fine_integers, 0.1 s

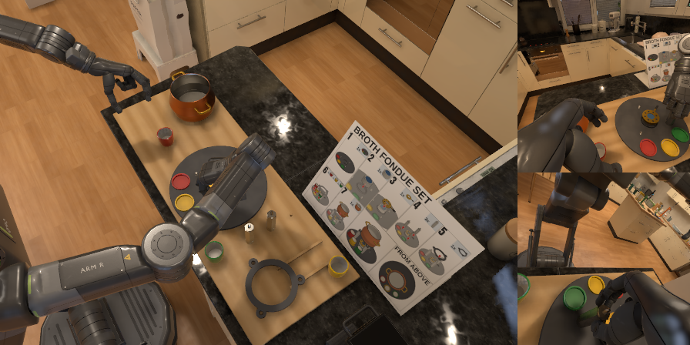R 520 -116 104, -1 1 -100, -73 68 1, 22, tips 15 27 125, 24 64 125, 6 65 125, -10 40 66, -22 39 59. L 442 170 246, 0 -53 -85, -100 0 0, 66, tips 15 -7 125, 24 -87 126, 6 -87 125, -10 -40 66, -22 -39 59. Base. Camera 310 -640 1074, 30 45 -84, 84 -55 0
51973,-11605,10415,-12576,28784,210,2247,1535,2718,12456,2402,6400,12549,628,6531,12477,-1000,4021,6609,-2169,3877,5918,44210,16988,24621,19064,-19045,5470,6571,1523,-654,12457,2359,-8723,12551,613,-8726,12501,-978,-3988,6603,-2155,-3901,5938,0,0,0

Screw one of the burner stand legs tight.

51996,-11698,10398,-12592,28819,11,2021,1510,2607,12459,2401,6142,12547,628,6205,12574,-1004,4032,6619,-2146,3876,5920,44164,16974,24575,19067,-19040,5458,6605,1537,-624,12457,2351,-8764,12551,610,-8710,12531,-979,-3990,6610,-2137,-3901,5947,9,4,5
